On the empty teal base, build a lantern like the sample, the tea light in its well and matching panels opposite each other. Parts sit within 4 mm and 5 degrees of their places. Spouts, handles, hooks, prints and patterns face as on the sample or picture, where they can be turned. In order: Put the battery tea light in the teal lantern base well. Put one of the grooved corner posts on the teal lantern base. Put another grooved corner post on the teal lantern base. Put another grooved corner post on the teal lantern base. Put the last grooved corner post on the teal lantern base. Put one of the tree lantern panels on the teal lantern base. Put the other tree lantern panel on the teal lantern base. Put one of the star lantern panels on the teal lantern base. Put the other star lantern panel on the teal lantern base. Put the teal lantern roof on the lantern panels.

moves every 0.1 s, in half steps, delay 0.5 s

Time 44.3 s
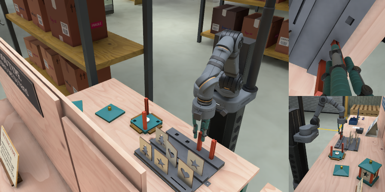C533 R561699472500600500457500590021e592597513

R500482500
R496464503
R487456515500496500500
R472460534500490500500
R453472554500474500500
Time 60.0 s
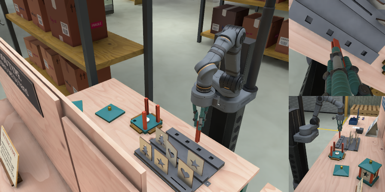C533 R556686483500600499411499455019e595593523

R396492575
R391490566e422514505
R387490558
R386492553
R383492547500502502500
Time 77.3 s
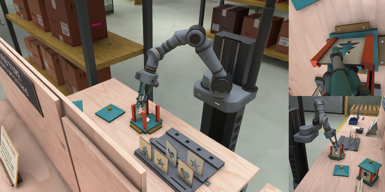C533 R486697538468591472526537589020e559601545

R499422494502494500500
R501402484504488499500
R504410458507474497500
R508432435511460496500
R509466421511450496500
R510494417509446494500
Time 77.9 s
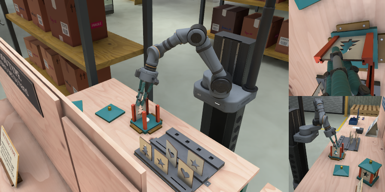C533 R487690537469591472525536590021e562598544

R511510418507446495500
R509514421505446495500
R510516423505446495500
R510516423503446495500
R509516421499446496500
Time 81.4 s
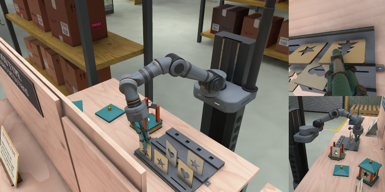C533 R497701461525593472410533528009e530623510

R500482500
R499462504500502502500
R502446520502506502500
R505438538504514501500
R507444556506530501500
R508454562510544500500
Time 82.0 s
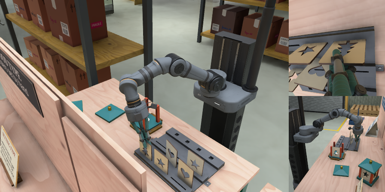C533 R497699461525593472410533528009e530622510

R507464560510550500500
R504472554511550502500
R504476552509552502500e557474522
R504474552507552503500
R506474554505552503500
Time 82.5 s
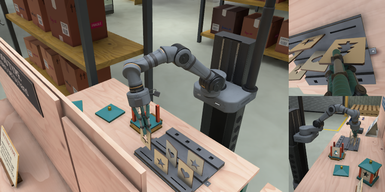C533 R498685472517594471418530548009e539611518

R506474552505552503500
R504474552502552502500
R504474552500552502500
R504474552496552503500
R504472552495552505500
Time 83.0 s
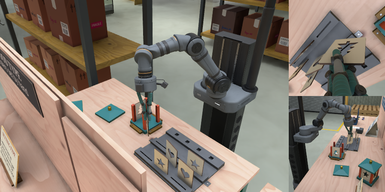C533 R499677487500596472449525583009e555602525

R506472554494550503500
R505472556493550503500
R505472566493544503500
R508474574494536503500
R507492558496522501500
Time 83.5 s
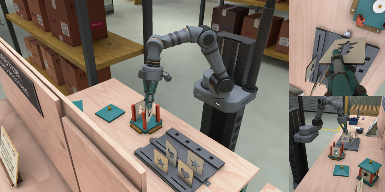C533 R500670501484595473494526596009e570596531

R504512534
R500514512
hold
hold
hold
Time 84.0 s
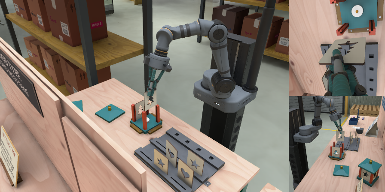C533 R502664517471592475526533591009e580593535

R498500500500502500500
R496504501500508500500
R496506501500512500500
R498508498500510500500
R500510498
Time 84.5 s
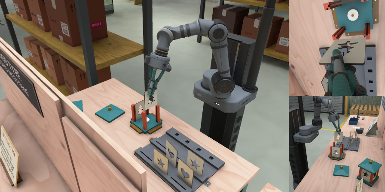C533 R502666520472593475527533590009e581592536

R500512500
R500512502
R500512500
R500510500
hold
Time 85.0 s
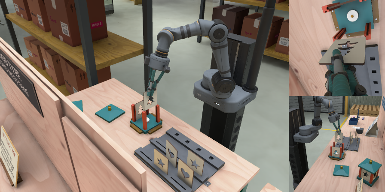C533 R501668520470593477534533588009e582592536

hold
hold
R502516500
R502536498
R502552498500498500500
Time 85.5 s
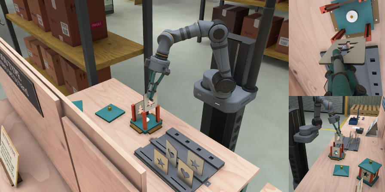C533 R501670520470593477534533588009e581593536

R502560498500496500500
R504564499500494500500
R504566499
R504562499502496500500
R504558499e482520503
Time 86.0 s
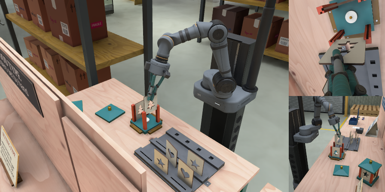C533 R501677520470593477533533588009e580593536

R502544498500498500500
R502528500
R502512500
hold
hold
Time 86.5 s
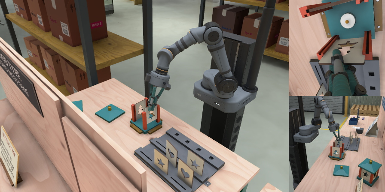C533 R502692519471593476530532590009e576595536

R500502500500500500511
hold
hold
hold
R500486500
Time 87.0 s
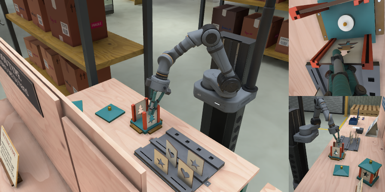C533 R502697519471593476529533590009e574598537

R500464500
R499436496502498500506
R500408490502492498500
R503402471504480497500
R507418444507464495500
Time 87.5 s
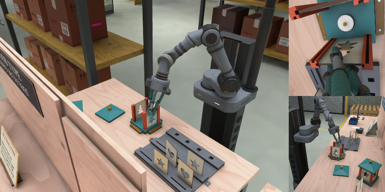C533 R502697519471593476529533590020e574598537

R512450422509452494500
R510484417507448495500
R512504416505446493500
R513514418503444493500
R511516418499444496500
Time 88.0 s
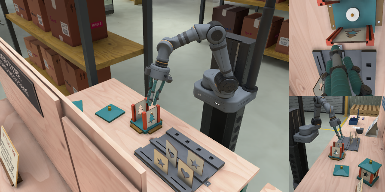C533 R503675513476594475516529594026e578594535

R513516418497446496500
R513514420497446494500
R512516422495446495500
R511516420491446496500
R513514420489448496500
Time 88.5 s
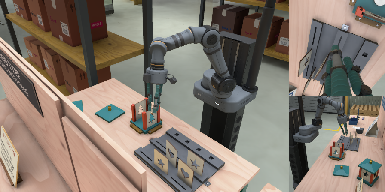C533 R507675491494596473469524592026e567598527

R513514418487448498500
R510516417485448499500
R513520408485452497500
R513526400485460497500e454560444
R512532412487472498500
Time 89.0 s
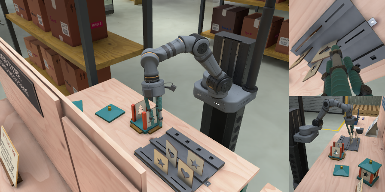C533 R511679469513595471430530565026e554605517

R509536439492486502500
R503528471
R498512490
hold
hold
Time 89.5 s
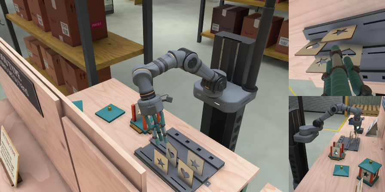C533 R514685447527591469412537530026e543615506

hold
hold
R502524502
R502550502
R502556500
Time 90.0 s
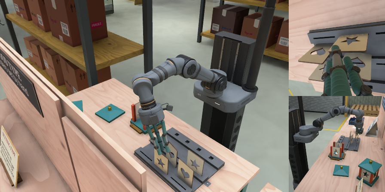C533 R515689441528591468411536526026e541620501

R500544500
R498526500
hold
R500500500
R500500500500500500474
hold
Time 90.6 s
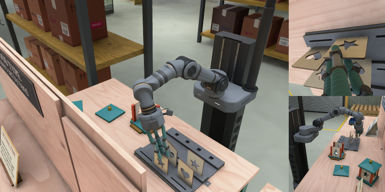C533 R515699441528591468411537526026e541623500

R500500500
hold
hold
hold
hold
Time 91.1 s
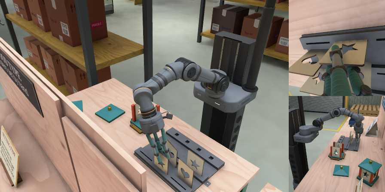C533 R515701441528591468411537526022e541624500

hold
hold
hold
R500482500
R498462502
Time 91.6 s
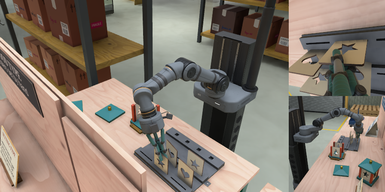C533 R515701441528591468411537526009e541624500

R495438517
R489426537
R480428567
R475440590
R471450603
R470458610502500498500
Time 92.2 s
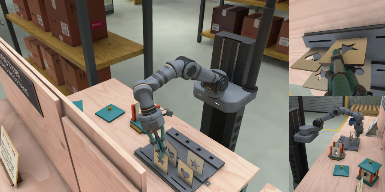C533 R515695442527591468411536526009e541622501

R473460611
R477462612e493478558
R483460613
R489460612
R494460615
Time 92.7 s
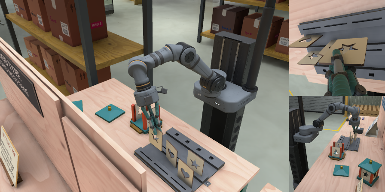C533 R508677466527591467411536527009e540609517

R498460615
R504460613
R507462613
R510466614500498498500
R512474614
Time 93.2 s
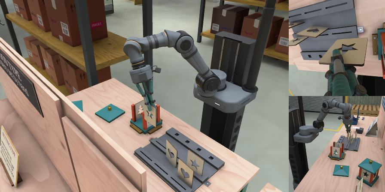C533 R503666496527591467411536527009e541601533

R513504597
R510532575
R506546542
R501544516
R498526502
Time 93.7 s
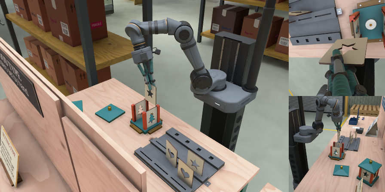C533 R505657526526591467410536526009e544595549

R500508500
hold
hold
hold
R500502502
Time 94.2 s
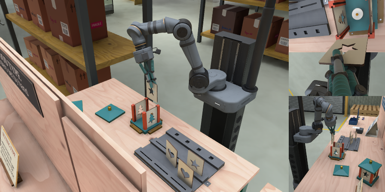C533 R506666537528590467411537526009e543595552

R500506502
R500510502
R500510502
R500510500
R500512500
R500512500
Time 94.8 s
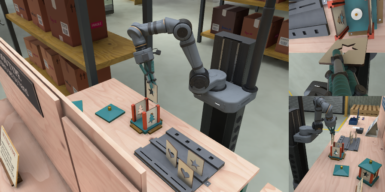C533 R506666537527590468411537526009e544595552

R500510500
hold
hold
hold
hold
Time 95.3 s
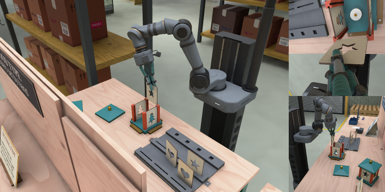C533 R506669537528590467411537526009e543596552

R500518500
R500536500
R500552500e490514492
R500558500
R502562500
R500562502
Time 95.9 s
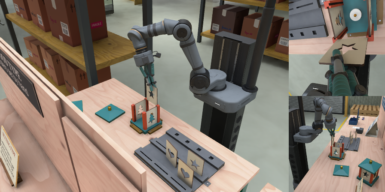C533 R506672537527591468411537526009e543596552

R500562502
R500556500
R502542500
R500528500
R500514500
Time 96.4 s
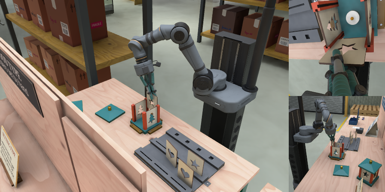C533 R506687537528590468411537526009e539600551

hold
hold
hold
hold
R500500500500500500511
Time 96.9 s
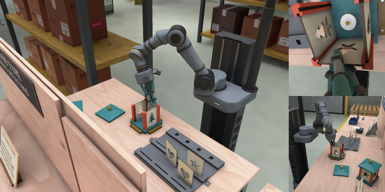C533 R506698537528591468411537526009e536603551

hold
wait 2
R500488500
R500468500
R500440498500500500506
R501414496
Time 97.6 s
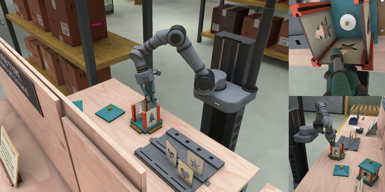C533 R506698537527591468411536526020e536602551

R510404478
R523410453
R534438424
R543470404
R549496393
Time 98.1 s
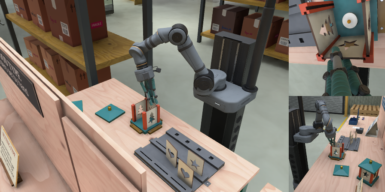C533 R506688537527591468411536527021e541599550

R551508392
R549512395
R549512395500500500500
R549512395
R549512395500500500500e534508453
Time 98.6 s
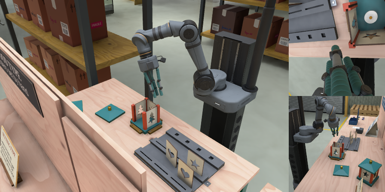C533 R514672520527591468411536527026e553594541

R547512395
R549512393
R547512393
R547512395
R547512395
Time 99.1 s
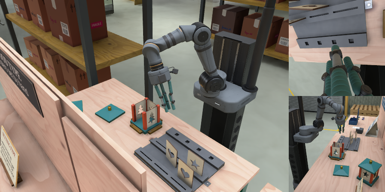C533 R528675491528591468411537526026e563595529

R547512395
R545520398
R541534405
R529542429
R515542462
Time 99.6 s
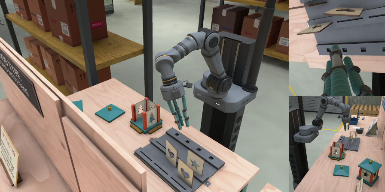C533 R542678463528591469411537526026e568598516

R504532487
hold
hold
hold
hold
